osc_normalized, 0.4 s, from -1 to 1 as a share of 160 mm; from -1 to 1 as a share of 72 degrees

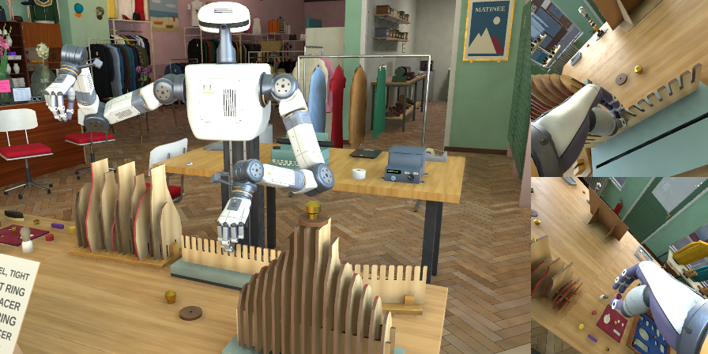R 370 -461 439, 0 0 -100, 100 0 0, 17, tips 15 31 125, 24 63 126, 6 63 125, -10 40 66, -22 39 60. L 551 160 107, 0 1 -100, -99 16 0, 3, tips 15 -39 125, 22 -56 125, 5 -56 125, -10 -40 66, -21 -39 59. Base. Camera 1727 565 637, -94 -24 -26, -24 97 -1

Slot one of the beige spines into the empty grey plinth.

[0.000, 0.000, 0.000, 0.000, 0.000, 0.000, 0.64, 0.000, 0.000, 0.000, 0.000, 0.000, 0.000, 0.000, 0.000, 0.000, 0.000, 0.000, 0.000, 0.000, 0.000, 0.000, -0.004, 0.016, 0.265, 0.000, 0.000, 0.000, 0.63, 0.000, 0.068, -0.004, 0.005, -0.059, 0.002, 0.006, -0.053, 0.002, 0.000, 0.000, 0.000, 0.000, 0.000, 0.000, 0.000, 0.000, 0.000]
